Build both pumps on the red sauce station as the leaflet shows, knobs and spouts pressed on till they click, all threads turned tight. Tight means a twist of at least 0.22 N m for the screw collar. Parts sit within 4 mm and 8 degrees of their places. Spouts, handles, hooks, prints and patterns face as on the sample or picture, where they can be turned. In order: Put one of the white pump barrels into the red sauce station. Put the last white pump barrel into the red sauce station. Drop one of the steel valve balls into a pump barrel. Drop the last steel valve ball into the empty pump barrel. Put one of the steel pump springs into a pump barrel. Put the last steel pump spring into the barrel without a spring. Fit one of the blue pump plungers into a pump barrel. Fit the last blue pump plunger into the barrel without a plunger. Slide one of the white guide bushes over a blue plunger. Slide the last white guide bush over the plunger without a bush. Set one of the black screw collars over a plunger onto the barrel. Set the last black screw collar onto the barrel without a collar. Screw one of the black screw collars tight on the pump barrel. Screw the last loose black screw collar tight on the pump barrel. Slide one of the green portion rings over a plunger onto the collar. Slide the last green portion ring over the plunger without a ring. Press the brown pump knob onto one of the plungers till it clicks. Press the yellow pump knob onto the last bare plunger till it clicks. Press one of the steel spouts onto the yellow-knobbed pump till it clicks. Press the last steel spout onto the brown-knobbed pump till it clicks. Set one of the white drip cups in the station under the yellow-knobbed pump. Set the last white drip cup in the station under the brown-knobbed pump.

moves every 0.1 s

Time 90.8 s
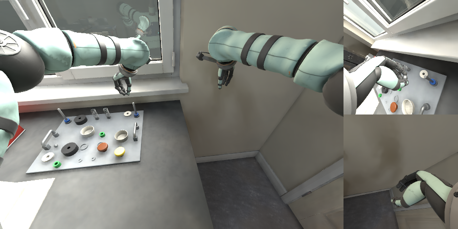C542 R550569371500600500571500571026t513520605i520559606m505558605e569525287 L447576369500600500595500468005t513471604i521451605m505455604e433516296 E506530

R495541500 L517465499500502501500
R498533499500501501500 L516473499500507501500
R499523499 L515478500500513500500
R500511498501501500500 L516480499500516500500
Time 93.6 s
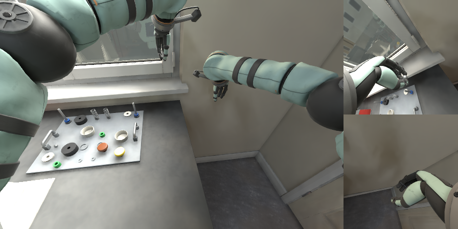C542 R549586371500600500572500569026t513520605i520559606m505558605e569533289 L490540372500600500541500409005t513471604i521451605m505455604e452510292 E506530

B499501514
B497502528
L497498498 B496502542
B495502554
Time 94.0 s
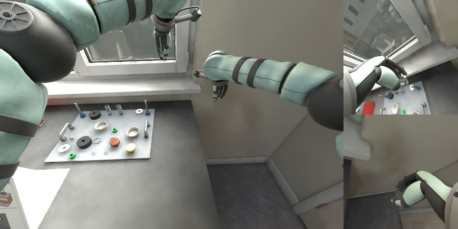C542 R548586371500600500572500569026t513520605i520559606m505558605e570533287 L490540372500600500541500409005t513471604i521451605m505455604e454510293 E506530

B494503563
B493504568
B493504571
B493503570
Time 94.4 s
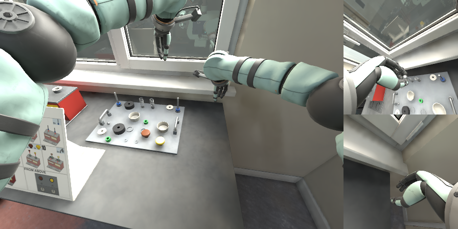C542 R549586371500600500572500569026t513520605i520559606m505558605e569533288 L490540372501600500541500409005t513471604i521451605m505455604e452510292 E506530

Lt500491497i498508497m500501499 B494503566
B495503559
R501499498 B495502549
B496502535
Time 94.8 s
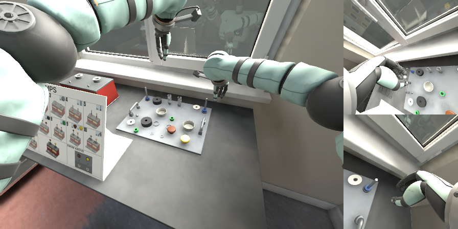C542 R549586371500600500572500569026t513520605i520559606m505558605e571533288 L490540372501600500541500409005t511471604i521451605m505454604e454510293 E506530

B498501521
B500501509
B500501511
B501501523
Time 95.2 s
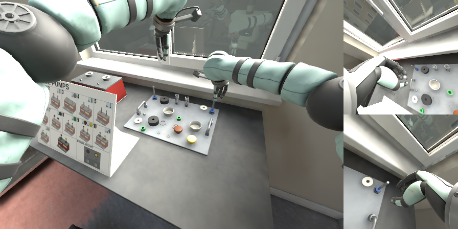C542 R549586371500600500572500569026t513520605i520559606m505558605e568533289 L490540372500600500541500409005t511471604i521451605m505454604e452510292 E506530

B501501538
Lt503491497 B502502550
B502502560
B502503567
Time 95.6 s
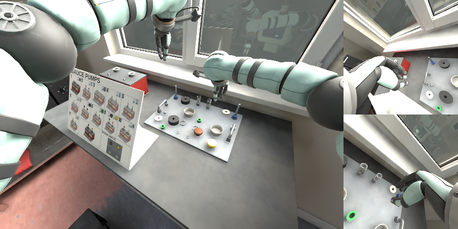C542 R549586371500600500572500569026t513520605i520559606m505558605e571533286 L490540372500600500541500409005t512471604i521451605m505454604e455510293 E506530

B502503571
B502503570
B502502567
B502502561
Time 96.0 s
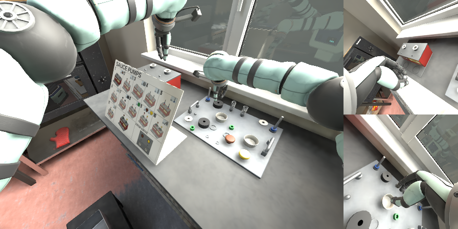C542 R549586371500600500572500569026t513520605i520559606m505558605e571533287 L490540372501600500541500409005t512471604i521451605m505454604e455510293 E506530

B502502551
B501502538
B501501524
B500501510
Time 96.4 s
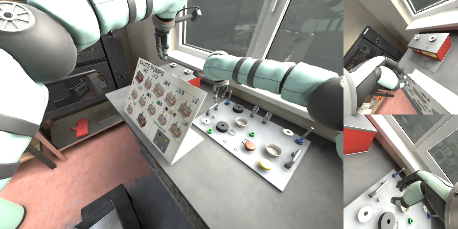C542 R549586371500600500572500569026t513520605i520559606m505558605e569533288 L490540372501600500541500409005t512471604i521451605m505454604e453510292 E506530

hold
hold
hold
hold
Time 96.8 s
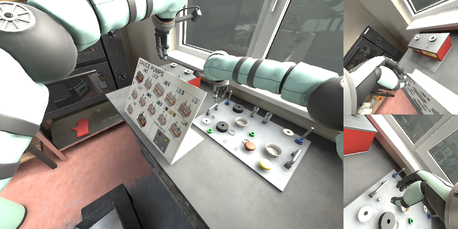C542 R549586371500600500572500569026t513520605i520559606m505558605e569533289 L490540372500600500541500409005t512471604i521451605m505454604e452510292 E506530

hold
hold
hold
R502510498
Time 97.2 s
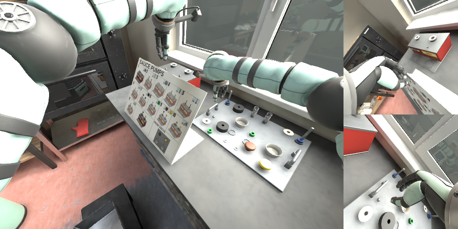C542 R549586371500600500572500569026t513520605i520559606m505558605e569533289 L490540372500600500541500409005t512471604i521451605m505454604e452510292 E506530

R504523498
R504535499
R503542499500501500500
R501537498
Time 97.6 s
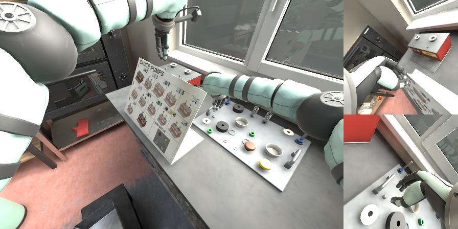C542 R550603371500600500573500569026t513520605i520559606m505558605e569541290 L490540372500600500541500409005t512471604i521451605m505454604e452510292 E506530

R500526497
R500513497
hold
hold
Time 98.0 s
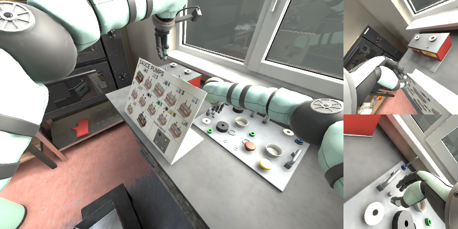C542 R550608371500600500573500569026t513520605i520559606m505558605e569545290 L490540372500600500541500409005t512471604i521451605m505454604e452510292 E506530

hold
R498506501
R496514503
R497514501
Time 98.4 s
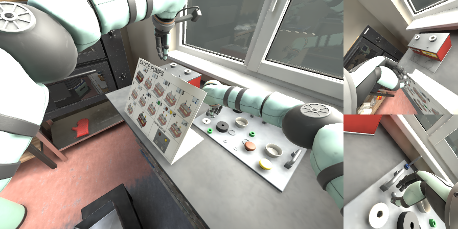C542 R549613372500600500573500569026t513520605i520559606m505558605e566548291 L490540372500600500541500409005t512471604i521451605m505454604e452510292 E506530

R499511499t500504500i500496500m500497500
R500506498t500506500i500494500m500495500
Rt500506500i500494500m500495500
Rt500506500i500493500m500495500
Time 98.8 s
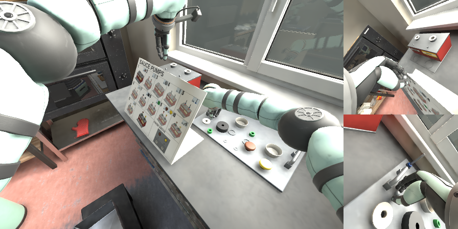C542 R549615372500600500573500569017t513525605i520554606m505554605e565551291 L490540372500600500541500409005t512471604i521451605m505454604e452510292 E506530

R500499498500501500500t500505500i500493500m500495500
Rt500506500i500493500m500495500
R500499499500500500500t500507499i500493499m500495499
Rt500508499i500493499m500494500
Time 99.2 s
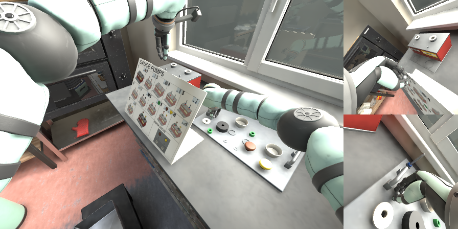C542 R549615372500600500573500568009t512526606i520546606m505549605e565551291 L490540372501600500541500409005t512471604i521451605m505454604e453510292 E506530

Rt500506498i500497499m500498499
Rt501510497i499497499m500497499
Rt502515495i499496498m499496497 Lt504491497i497508497m500502500
R501497498m499495497
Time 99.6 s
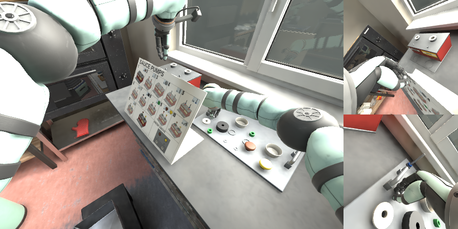C542 R549615372500600500573500568007t512528605i520545606m506549606e565551291 L490540372501600500541500409005t512471604i520451605m505454604e453510292 E506530

R501486498i499494498m499494497
R500473498m500493497
R500460498i498494498e502478498 Lt501490497m501500500
R500450498e501473497
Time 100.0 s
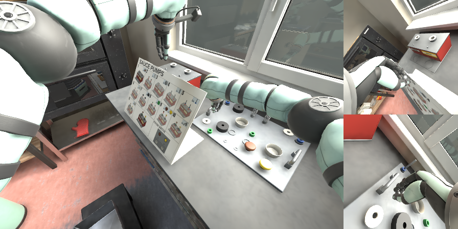C542 R549602372500600500573500568006t513529605i520545606m505549606e567544290 L490540372500600500541500409006t514471604i519450605m505456605e452510292 E506530

R501446498t501509498i498496499m500494498
R502447498
R503448499i499496498m500494497
R503450499500499500500
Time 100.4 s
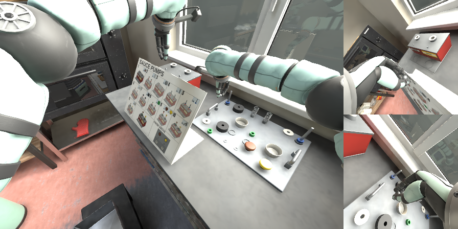C542 R550580372500600500573500568006t513529605i520545606m505549606e568533289 L490540372500600500541500409006t514471604i519450605m506455605e452510292 E506530

R503459498500498500500 Lt500490497
R503468498500495500500
R503470498500490500500
R504468498500485500500
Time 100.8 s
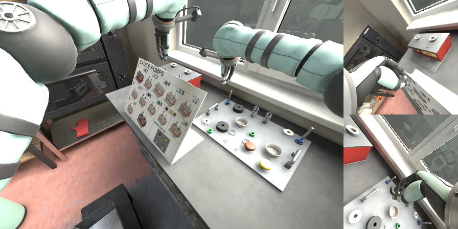C542 R552565372500600500564500576006t513529605i520545605m506549605e570526287 L490540372501600500541500409006t513471604i519450605m506455605e452510292 E506530

R505467498500483500500
R506468499501483500500
R506469499501482500500e508491495
R506471498500482500500 Lt499490497i499508497
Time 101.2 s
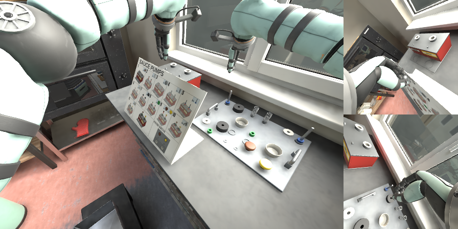C542 R555552373500600500541500591006t513529605i520545605m506549605e576521284 L490540372500600500541500409006t513471604i519450605m506455605e452510292 E506530

R507472498500483500500
R508473499500483500500
R506478499500486500500
R504483498500490500500
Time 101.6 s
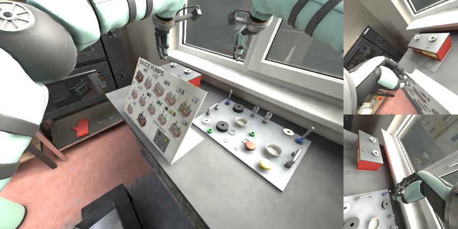C542 R558541373499600500520500598006t513529605i520545605m506549605e577519282 L490540372500600500541500409006t512471604i520451605m506455605e452510292 E506530

R501490498500495500500
hold
hold
hold
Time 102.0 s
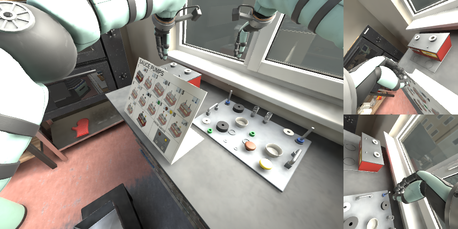C542 R558540373499600500517500599006t513529605i520545605m506549605e577518282 L490540372500600500541500409006t512471604i520451605m506454605e452510292 E506530

hold
hold
R499499497 L499499497
hold
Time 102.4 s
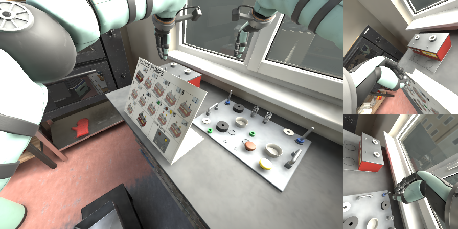C542 R558540373499600500517500599006t513529605i520545605m506549605e577518282 L490540372500600500541500409006t512471604i520451605m506454605e452510292 E506530

R499499498
hold
hold
hold
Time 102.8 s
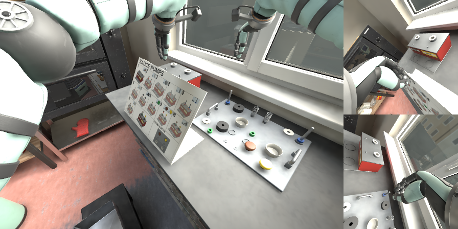C542 R558540373499600500517500599006t513529605i520545605m506549605e577518282 L490540372500600500541500409006t512471604i520451605m506454605e452510292 E506530

B496504498
B489510493
B480517488
B473524484
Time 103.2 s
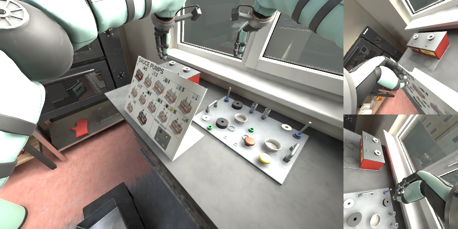C542 R557541372499600500517501599006t513529605i520545605m506549605e577518282 L489540371500600500541500409006t512471604i520451605m506454605e451509291 E506530

B467530480
B461535477
B457539474
L498500498 B454542472
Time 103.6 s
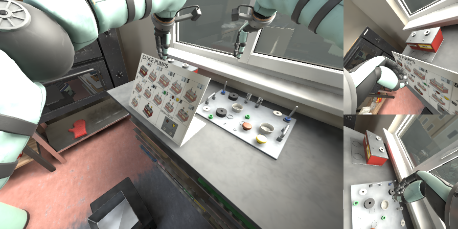C542 R558540373499600500517500599006t513529605i520545605m506549605e579518285 L490540372500600500541500409006t512471604i520451605m506454605e453510294 E506530

B452544470
B451544470
Lt502491497m499502499 B452544471
B455542473
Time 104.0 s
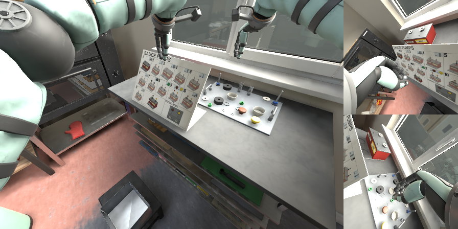C542 R558540373499600500517500599006t513529605i520545605m506549605e577519282 L490540372500600501541500409006t512471604i520451605m506455605e452510293 E506530

B459538475
B463534477
B468528480
B474522485
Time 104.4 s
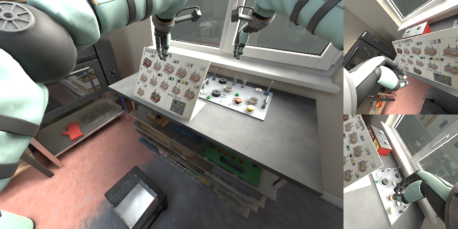C542 R558540373500600500517500599006t513529605i520545605m506549605e579519285 L490540372501600500541500409006t512471604i520451605m505455605e454510294 E506530

B482516490
B491509494
B497504497
B499504496
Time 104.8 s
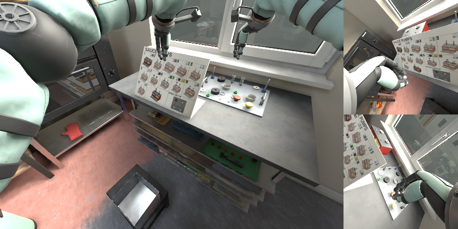C542 R558541373499600500517500599006t513529605i520545605m506549605e577519283 L490541372501600500541500409006t512471604i520451605m505455605e453510293 E506530

B498510491
B497517486
L494495494 B495523481
B493528476
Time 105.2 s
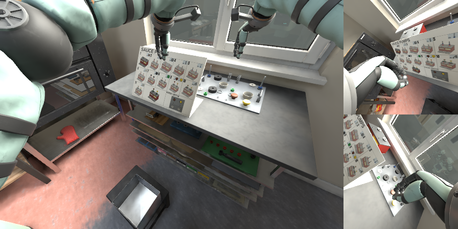C542 R557540373499600500517500599006t513529605i520545605m506549605e576518282 L489540371500600500541500409006t512471604i520451605m505455605e450509292 E506530

B492533472
B491539467
B491544463
B490549459
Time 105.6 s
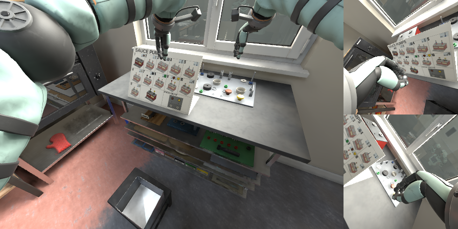C542 R558540373499600500517500599006t513529605i520545605m506549605e578519284 L490540372500600500541500409006t512471604i520451605m505455605e452510292 E506530

Lt500491498i499507498m500501500 B489552456
B488556452
B488560449
B488563447
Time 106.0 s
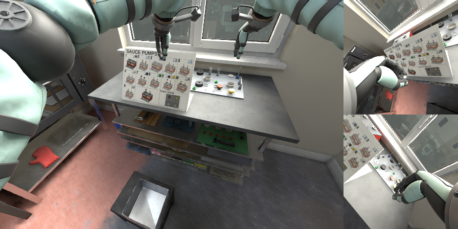C542 R558540373499600500517500599006t513529605i520545605m506549605e577519282 L490540372500600500541500409006t511471604i520451605m505454605e451510292 E506530

Lt501490497i499508497m500503499 B487566445
B487568443
B486569442
B486570441
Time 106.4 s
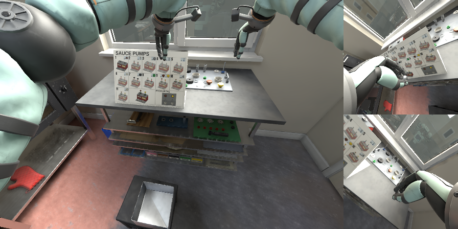C542 R558540373499600500517500599006t513529605i520545605m506549605e579519285 L490540372500600500541500409005t511471604i521451605m505454605e454510292 E506530

B486571440
B487571441
Lt503490497i498507498 B487571441
B487570442
